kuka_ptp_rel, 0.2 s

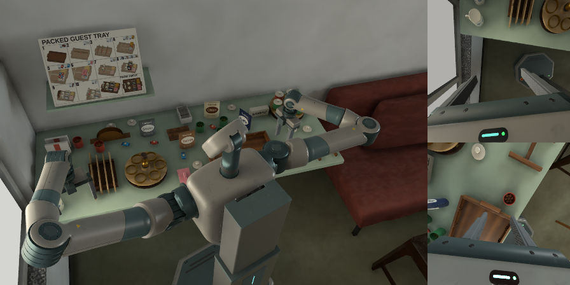R joints 89 106 -87 137 -88 91 -60, 289 -512 149, 0 1 -100, -100 -2 0, 66. L joints 18 121 -15 128 117 -77 25, 345 493 291, 0 0 -100, 0 -100 0, 128. Torso joints 663. Base. Camera -576 509 1558, 54 -38 -75, -54 -84 4

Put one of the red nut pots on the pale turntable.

R: PTP_REL {A1 -1.92, A2 4.03, A3 -4.70, A4 -1.52, A5 -4.14, A6 -5.29, A7 -5.02}
L: PTP_REL {A1 -0.19, A2 -0.03, A3 0.14, A4 -0.09, A5 0.00, A6 -0.01, A7 0.00}
